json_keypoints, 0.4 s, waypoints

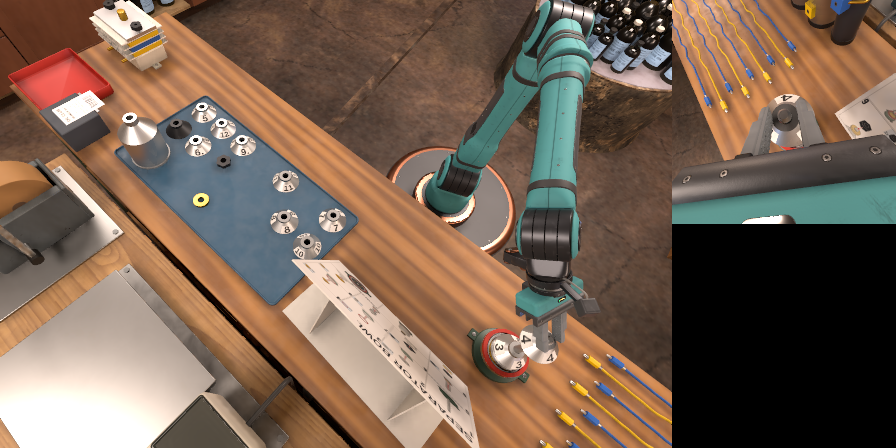R 509 521 211, 8 69 -72, 99 -11 0, 30. Base. Camera 961 376 874, -31 -35 -88, -84 53 8
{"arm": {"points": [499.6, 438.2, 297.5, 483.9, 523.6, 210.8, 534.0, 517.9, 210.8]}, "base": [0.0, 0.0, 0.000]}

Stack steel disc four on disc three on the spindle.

{"arm": {"points": [500.6, 446.1, 244.0, 499.4, 523.4, 151.6, 519.3, 521.1, 151.7]}, "base": [0.0, -0.2, 0.000]}
